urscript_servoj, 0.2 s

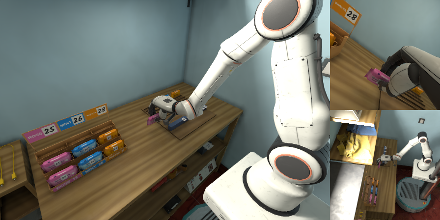R joints -8 21 135 14 -44 9, 647 93 940, 42 3 -91, 90 11 42, 19, tips 21 46 176, 33 86 178, 9 86 178, -14 58 82, -30 58 74. Torso joints 578. Base. Camera 56 459 1493, 65 -48 -59, -57 -82 4
servoj([-0.1337, 0.3724, 2.3581, 0.2461, -0.7735, 0.1642])
rq_move(220)
set_thumb([0.021, 0.046, 0.176])
set_index([0.033, 0.086, 0.178])
set_middle([0.009, 0.086, 0.178])
set_ring([-0.014, 0.058, 0.082])
set_little([-0.030, 0.058, 0.074])
set_torso([0.578])
set_base([0.000, 0.000, 0.0000])

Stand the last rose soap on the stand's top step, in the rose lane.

servoj([-0.3121, 0.3328, 2.3447, 0.4978, -0.7348, 0.0310])
rq_move(247)
set_thumb([0.022, 0.055, 0.174])
set_index([0.033, 0.082, 0.177])
set_middle([0.009, 0.082, 0.177])
set_ring([-0.015, 0.060, 0.080])
set_little([-0.030, 0.059, 0.073])
